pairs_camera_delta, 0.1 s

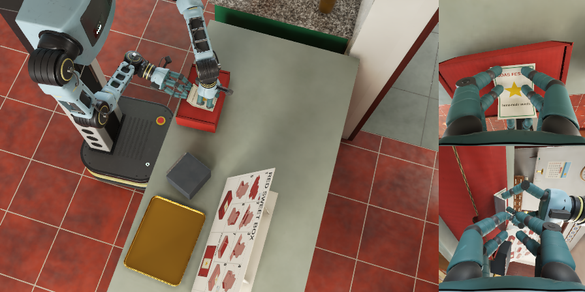R -122 -206 1756, 89 45 5, 20 -29 -93, 13, tips 19 -15 131, 19 14 131, -19 15 131, -19 -15 131. L -35 -177 1773, 2 35 94, -41 86 -31, 29, tips 18 22 131, 19 -23 131, -19 -22 131, -19 25 132. Base. Camera 1685, 0 -35 -94

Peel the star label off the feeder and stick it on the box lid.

R: position x=-11 y=-3 z=+0 rotation rx=+0.0 ry=+0.0 rz=+0.1 grip=-1 thumb thumb_x=+0 thumb_y=+0 thumb_z=+0 index index_x=+0 index_y=+0 index_z=+0 middle middle_x=+0 middle_y=+0 middle_z=+0 ring ring_x=+0 ring_y=+0 ring_z=+0 | L: position x=+0 y=+2 z=+9 rotation rx=+0.1 ry=-0.9 rz=+0.5 grip=+3 thumb thumb_x=+0 thumb_y=+2 thumb_z=+1 index index_x=+0 index_y=-1 index_z=+2 middle middle_x=+0 middle_y=-1 middle_z=+0 ring ring_x=+0 ring_y=-1 ring_z=+0 | base forward=+0 left=+0 turn_left=+0.0
